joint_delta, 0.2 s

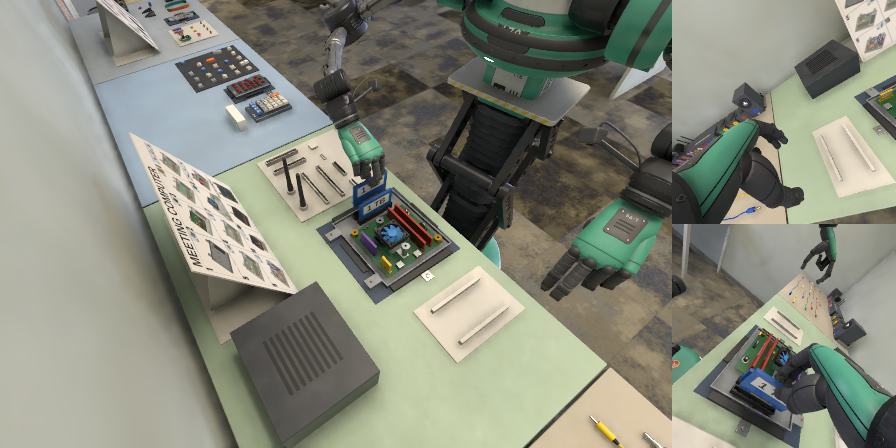R joints 36 52 -49 110 86 -60 -42, 400 -98 118, 2 9 -100, 16 98 9, 0, tips 15 41 124, 24 56 125, 6 56 125, -10 42 56, -22 42 51. L joints -6 57 12 129 49 -79 26, 413 329 212, 0 -1 -100, -100 1 0, 68, tips 16 -5 125, 23 -88 126, 6 -89 126, -10 -40 66, -21 -39 59. Torso joints 380. Base. Camera 846 295 703, -39 -47 -79, -72 69 -5

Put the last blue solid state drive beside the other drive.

R487492493489490515489499t506542474i495478489m498479487r500500500l501499500 L500500500500500500500499t500500500i500500500m500500500r500500500l500500499
